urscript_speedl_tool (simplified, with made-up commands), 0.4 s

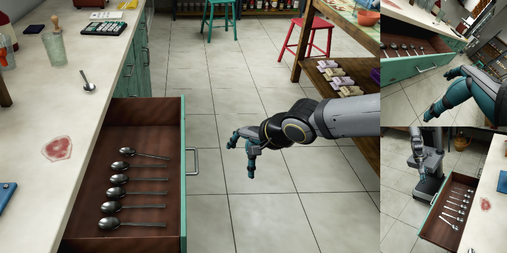R 116 487 523, -17 99 0, -36 -6 93, 81, tips 13 -10 103, 18 89 104, 3 90 105. Camera 653, 0 60 80, 100 0 0

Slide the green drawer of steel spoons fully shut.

speedl(in_tool([0.104, -0.027, 0.169, -0.04, 0.25, -0.39]), a=5)
rq_move(0)
set_thumb([0.000, 0.000, 0.000])
set_index([0.000, 0.000, 0.000])
set_middle([0.000, 0.000, 0.000])
